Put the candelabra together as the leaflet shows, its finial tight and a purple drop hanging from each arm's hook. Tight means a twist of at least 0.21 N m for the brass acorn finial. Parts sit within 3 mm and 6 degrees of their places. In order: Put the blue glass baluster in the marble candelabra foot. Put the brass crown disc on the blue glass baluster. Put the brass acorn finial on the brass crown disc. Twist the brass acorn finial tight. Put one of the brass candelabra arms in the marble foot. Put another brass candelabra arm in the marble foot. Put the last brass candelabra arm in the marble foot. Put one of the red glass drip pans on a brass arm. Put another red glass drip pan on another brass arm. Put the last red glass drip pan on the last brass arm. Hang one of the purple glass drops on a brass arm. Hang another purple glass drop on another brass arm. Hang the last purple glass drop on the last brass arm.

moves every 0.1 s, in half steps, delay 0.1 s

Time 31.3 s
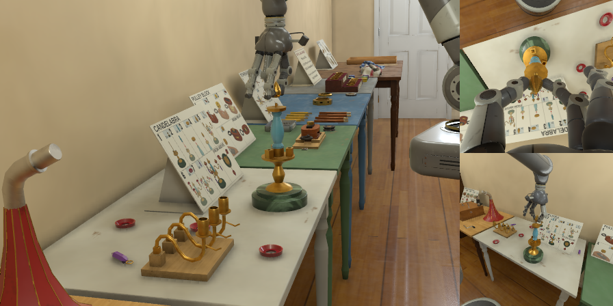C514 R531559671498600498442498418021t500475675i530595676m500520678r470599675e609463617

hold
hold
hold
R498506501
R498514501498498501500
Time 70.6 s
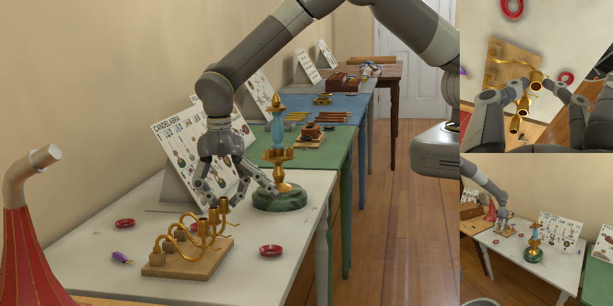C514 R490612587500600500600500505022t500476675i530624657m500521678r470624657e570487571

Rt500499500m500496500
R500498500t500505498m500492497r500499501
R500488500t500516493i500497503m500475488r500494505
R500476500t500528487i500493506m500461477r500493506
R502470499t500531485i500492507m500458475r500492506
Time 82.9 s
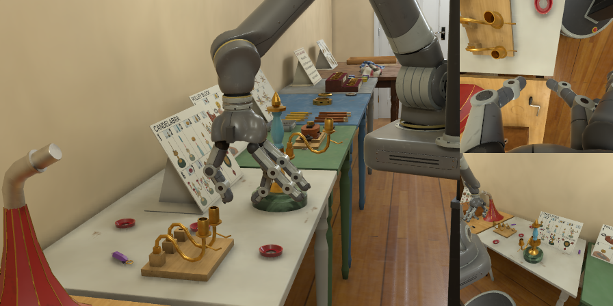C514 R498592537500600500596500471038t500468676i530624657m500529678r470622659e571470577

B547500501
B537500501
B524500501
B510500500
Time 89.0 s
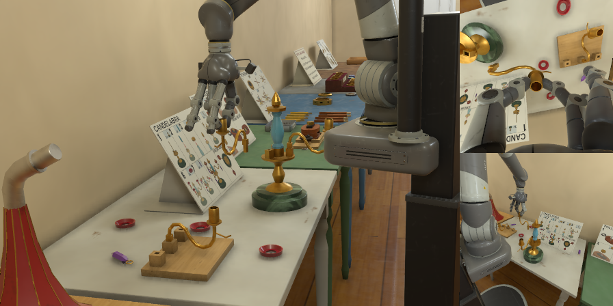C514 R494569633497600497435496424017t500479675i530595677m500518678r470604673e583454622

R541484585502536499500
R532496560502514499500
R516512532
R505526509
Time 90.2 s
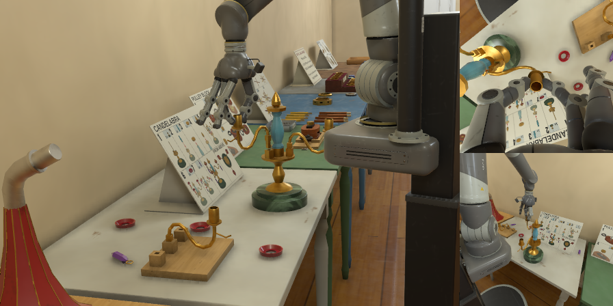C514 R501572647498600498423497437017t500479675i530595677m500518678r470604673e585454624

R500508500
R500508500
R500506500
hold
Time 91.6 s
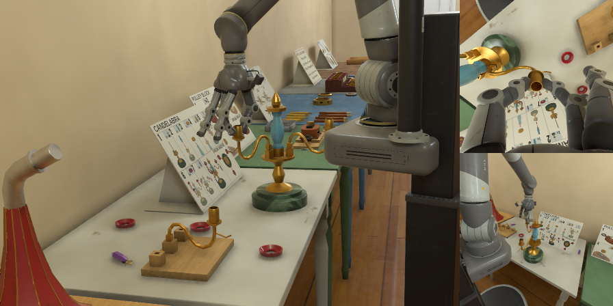C514 R501580647500600500423500437017t500479675i530595677m500518678r470604673e578455622

hold
hold
Rt500517494m500475489r500502499
R500498500t500499500m500499500r500501500
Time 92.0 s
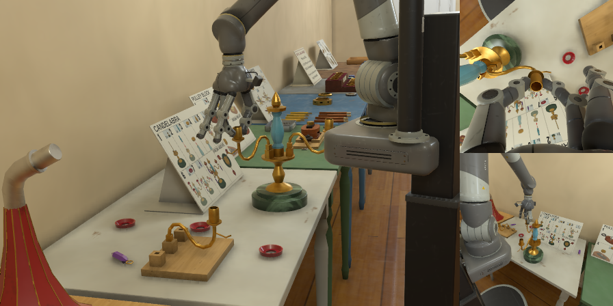C514 R501580647500600501423501437017t500479675i530595677m500518678r470604673e578455622

R500496500t500498500m500501500
R500496500t500497500m500502500
Rt500497499m500503499
Rt500493499i500509496m500508499r500506496
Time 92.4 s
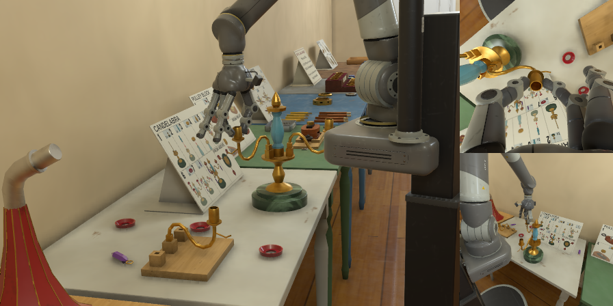C514 R501580647500600501423501436023t500475676i530595677m500521679r470603673e579455622

Rt500492500i500517491m500509500r500508495
Rt500495500i500521487m500507500r500514490
Ri500518488r500511492
R500492500i500514489r500514489
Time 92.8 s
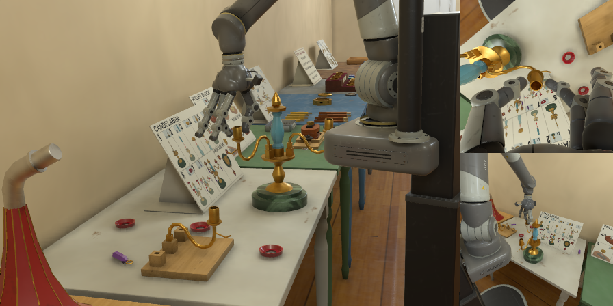C514 R501580647500600501423501437037t500469676i530612667m500529678r470612667e579455622

R499468498500498500500i500509492r500508493
R498448485500490500500r500507494
R496448456500472500500i500503497
R490460425500452500500r500503498
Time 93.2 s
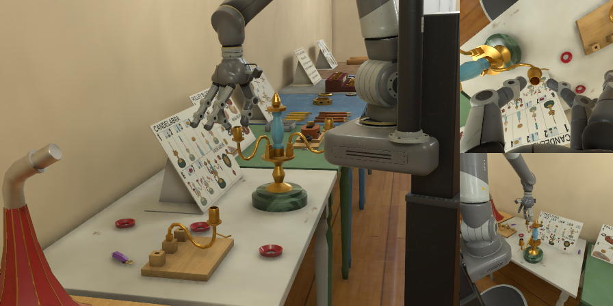C514 R500573645500600501425500434038t500469676i530622659m500530678r470622659e583454623

R483480401501432497500
R482500391501418497500
R478516388500412500500
R479524390498412501500
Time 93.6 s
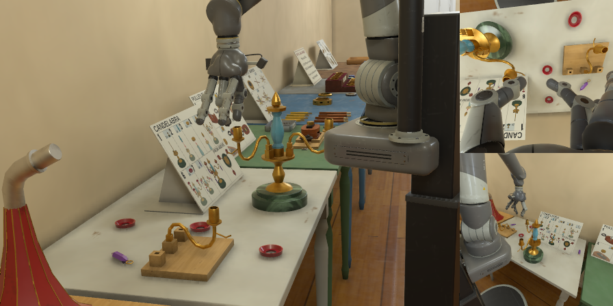C514 R497568625500600501466501406038t500469676i530624657m500530678r470624658e585454622

R478532388497412499500r500502498e462510457
R477540391497412499500e455512450
R475548388497408499500e452516447
R477552396498410501500e449520451
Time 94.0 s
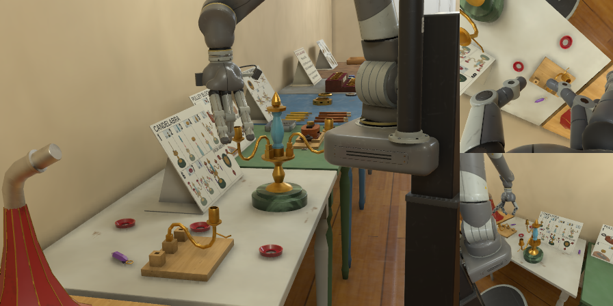C514 R492575600500600501533501406038t500469676i530624657m500530678r470623658e577456613

R477558403498412501500
R478562409498418501500
R479568418498430501500
R482568436497448502500
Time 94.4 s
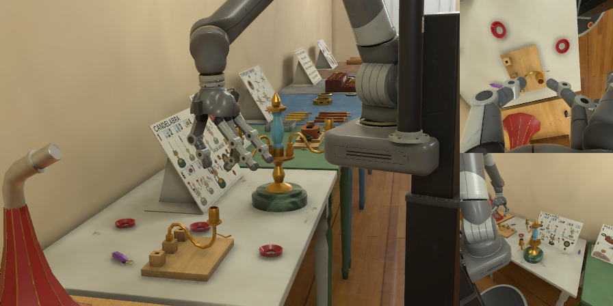C514 R487590576501600501589500454038t500469676i530624657m500530678r470623659e561464599

R489562465497472502500
R496548489
R498524501498500501500
hold
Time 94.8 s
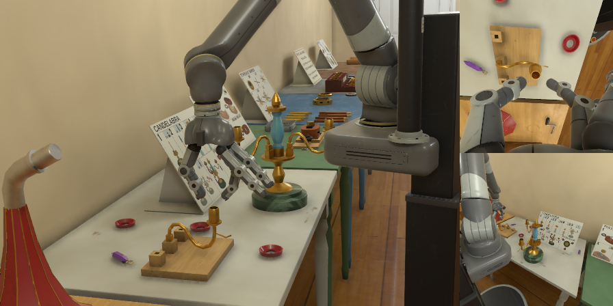C514 R485602568500600501596500471038t500469676i530624657m500530678r470623659e554468595

hold
hold
R500526500e490510487
R500550500e477518481
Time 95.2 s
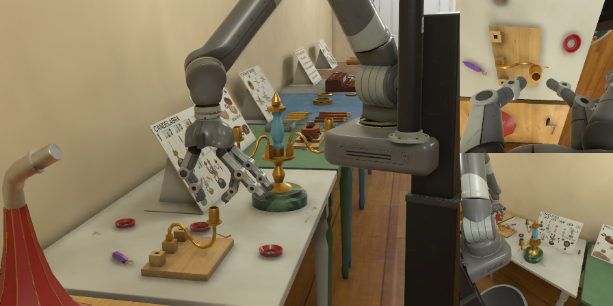C514 R485602569500600500596500471038t500469676i530624657m500530678r470623659e554468595

R501548502e478518485
R499528503t500503500m500496500r500502498
R501512502t500504500
R500504500m500495500
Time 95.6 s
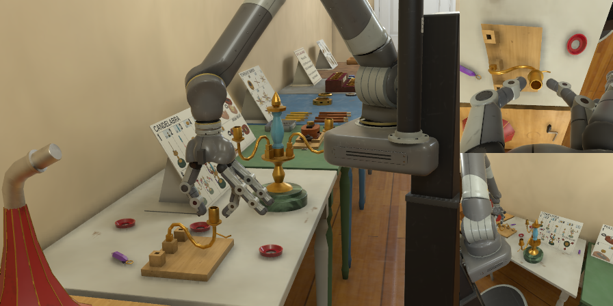C514 R485611569500600500596500471037t500469676i530624657m500529678r470623659e550471592

R500502500t500504500m500495500
Rt500504500m500496500
Rt500504500m500496500
Rt500504500m500496500
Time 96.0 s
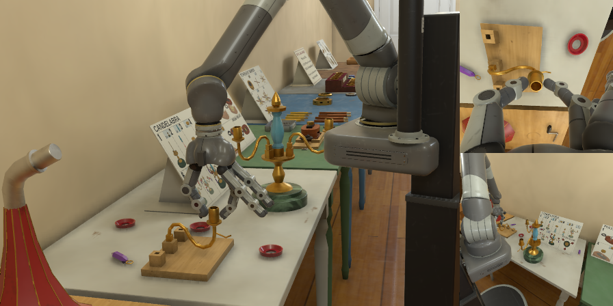C514 R485612569500600500596500471026t500474675i530624657m500523678r470622659e549472592

Rt500504500m500496500
Rt500499500m500495500
Rt500505498i500500501m500492497r500502498
R500498500t500517493i500496504m500474488r500499501
R500488500t500528487i500493506m500460477r500495504
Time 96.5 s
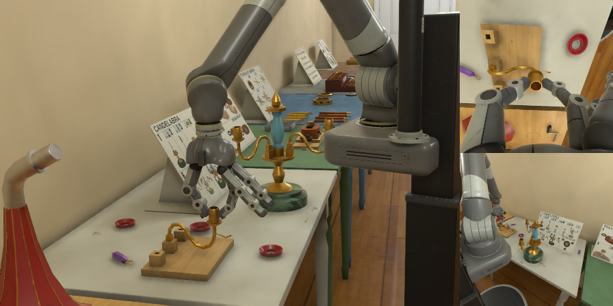C514 R485612569500600500596500471019t500477675i530624658m500519677r470621660e549472592

R500476500t500530486i500493506m500457475r500492506
R500470500t500531485i500492506r500491507
R500466500t500528487i500492506m500461478r500492506
R501466502t500528487i500492506m500460477r500492505
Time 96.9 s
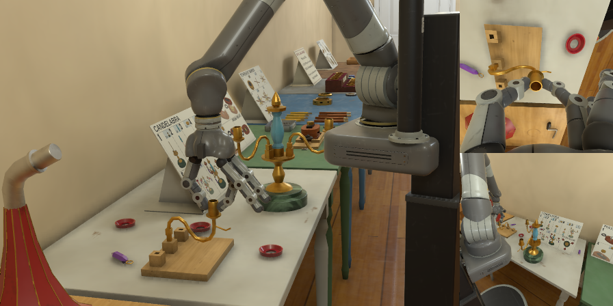C514 R484606569500600500596500471017t500478675i530614665m500518677r470613667e552469594

R501466502t500529486i500492505m500458475
R500478500i500492505r500495503
Ri500492505r500493504
Ri500492504r500493504
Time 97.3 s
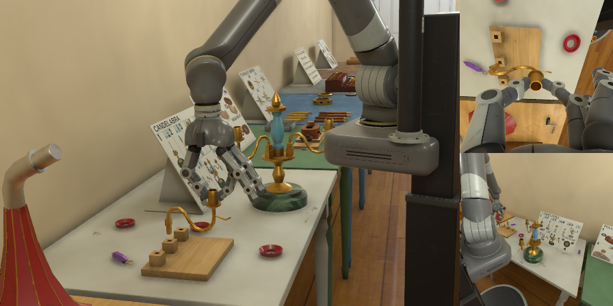C514 R485601569500600500596500471017t500478675i530605671m500518677r470605672e554468595

R500498500
hold
Ri500495502r500497501
R498484508500504500500
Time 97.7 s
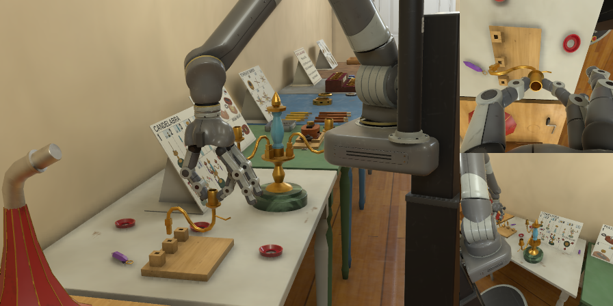C514 R485601569500600500596500471017t500478675i530598675m500518677r470599675e554468595

R495456524500508500500
R491434549498524501500r500497501
R487424579500548500500e538474531
R486428593500566500500
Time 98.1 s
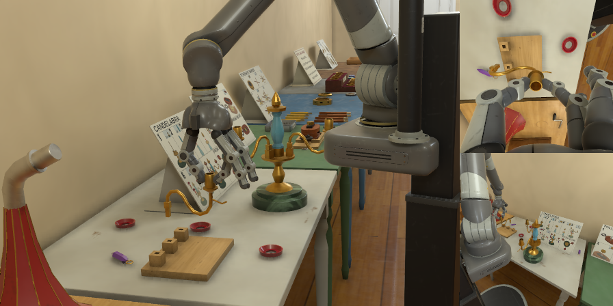C514 R482588580500600499588500452017t500478675i530595676m500518677r470596676e561463601

R485436591500578500500
R485444591502584499500
R485448591502586499500
R486450593502586499500
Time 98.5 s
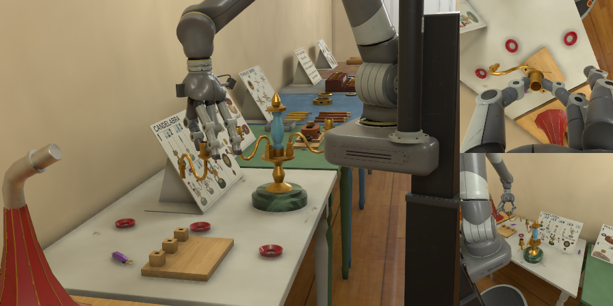C514 R479575600499600499542499409017t500478675i530595676m500518677r470595676e566460608

R490450595502584499500
R490450595502584499500e509496511
R490452595502584499500
R492454594502584499500
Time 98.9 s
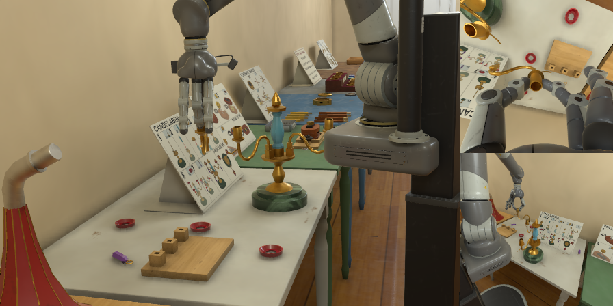C514 R477564621500600499477499403017t500478675i530595676m500518677r470595676e568458612

R494456598502584499500
R496456599502584499500
R496456599500584500500
R498458598500584500500e480506502
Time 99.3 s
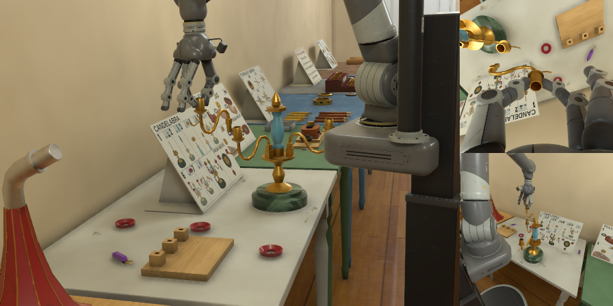C514 R476555643499600499422499437017t500478675i530595676m500518677r470595676e567459615

R501460598502586499500
R501462596502584499500
R503464599502584499500
R509464601500584500500
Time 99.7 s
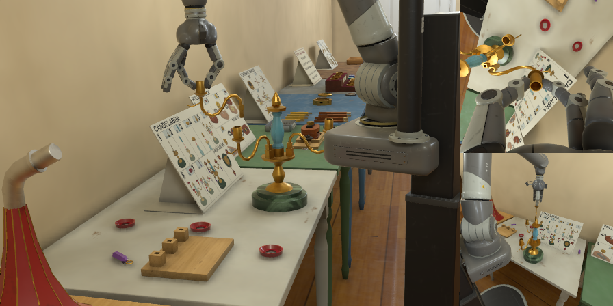C514 R476547662499600500400499490017t500478675i530595676m500518677r470595676e563460615

R511466597501584502500e459518505
R515470595503584501500
R519474595502584499500
R525478596500584500500
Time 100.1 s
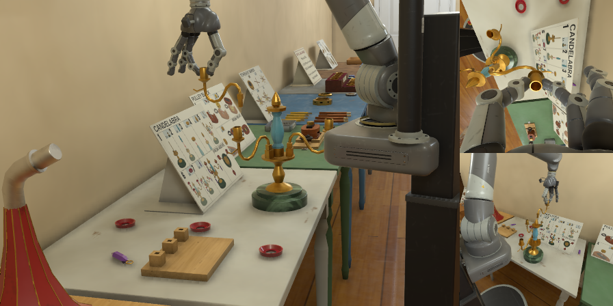C514 R479540684499600501416499554017t500478675i530595676m500518677r470595676e554464617

R533482594500584500500e454524519
R546490589500580500500e461522520
R563500591502572499500e473518525
R585518581502554499500e491506521
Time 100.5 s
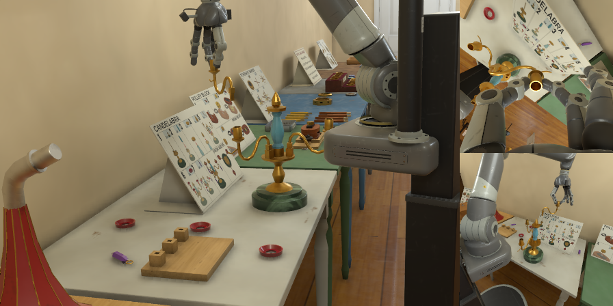C514 R490537707500600501471499596017t500478675i530595676m500518677r470595676e543470623

R602538557501530502500e516490507
R605558523501510502500
R602572493
R589584475
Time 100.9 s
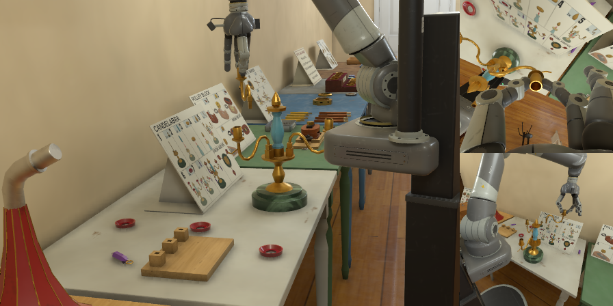C514 R513550714499600501485499599017t500478675i530595676m500518677r470595676e549466623

R574592467
R550586474e503498485
R523568487e483510494
R504546495e482510501
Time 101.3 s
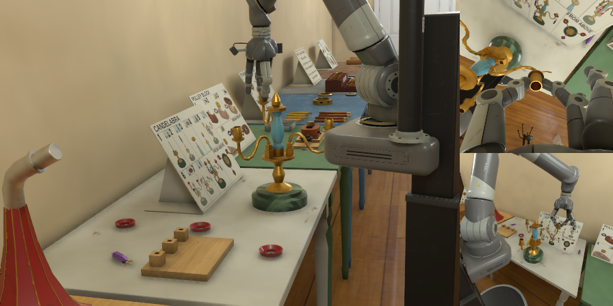C514 R524567709499600501484499599017t500478675i530595676m500518677r470595676e553464620

R499524498e489506501
R502506499e496502500
R502500499e498500501
hold
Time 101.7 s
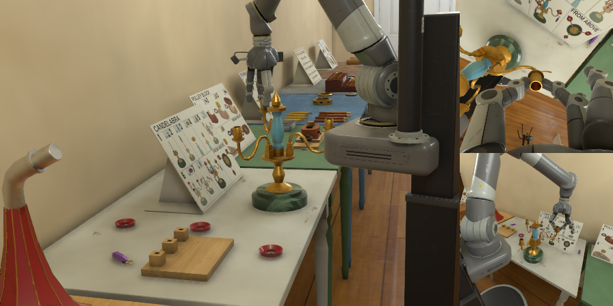C514 R524571709500600502484498599017t500478675i530595676m500518677r470595676e550466620

hold
hold
R500502500499500498500
R498506501499502498500
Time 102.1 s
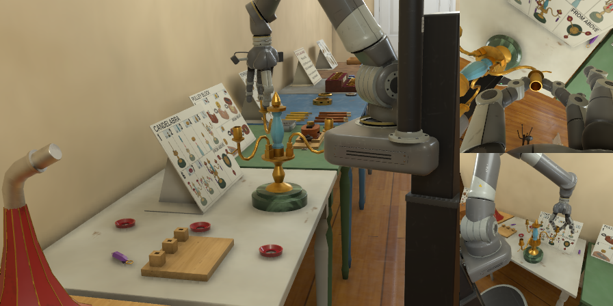C514 R524572709500600502484498599017t500478675i530595676m500518677r470595676e550466620

R498508501
R500506500
R502506499
R500506500
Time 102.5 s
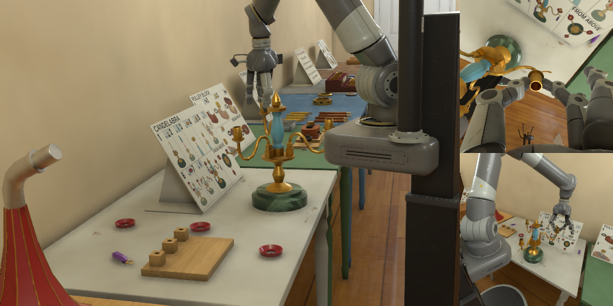C514 R524574709501600501485499599017t500478675i530595676m500518677r470595676e548467620

R500504500
hold
hold
hold
R500512500
